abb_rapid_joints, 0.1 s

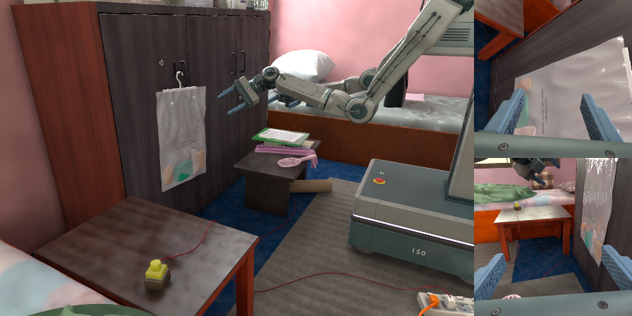R joints 34 3 44 88 -82 75, 698 -70 158, 16 98 -10, 99 -16 5, 110. L joints 27 -3 79 -50 -62 -75, 758 346 233, 62 64 -45, 68 -16 71, 64. Torso joints 463. Camera 110 1408 533, 45 -80 -39, -87 -49 -1
T_ROB_R: MoveAbsJ [33.9,2.9,43.9,88.2,-81.6,75.2], vmax, fine, tool0;
T_ROB_R: g_MoveTo 110.0;
T_ROB_L: MoveAbsJ [27.1,-3.2,78.5,-50.3,-61.9,-74.5], vmax, fine, tool0;
T_ROB_L: g_MoveTo 64.5;
Set_torso [462.5];

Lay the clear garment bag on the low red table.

T_ROB_L: MoveAbsJ [36.9,-4.9,70.4,-44.0,-66.2,-78.3], vmax, fine, tool0;
